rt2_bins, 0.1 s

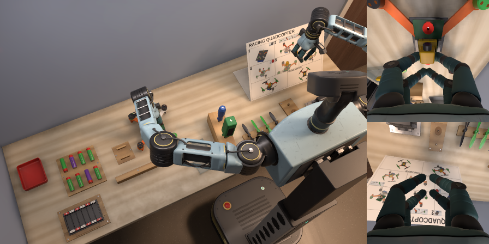R 422 -279 270, 0 0 -100, -11 99 0, 5, tips 19 -11 131, 19 10 131, -19 10 131, -19 -11 131. L 496 383 83, -5 -23 -97, 99 -14 -2, 20, tips 18 17 130, 19 -19 131, -19 -8 129, -19 2 128. Base. Camera -226 652 1477, 42 -24 -88, -44 -90 3

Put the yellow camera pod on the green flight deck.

0 128 128 128 128 128 128 242 128 128 128 128 128 128 128 128 128 128 128 128 128 128 128 128 128 128 244 128 128 128 128 128 128 128 128 128 128 128 128 128 128 128
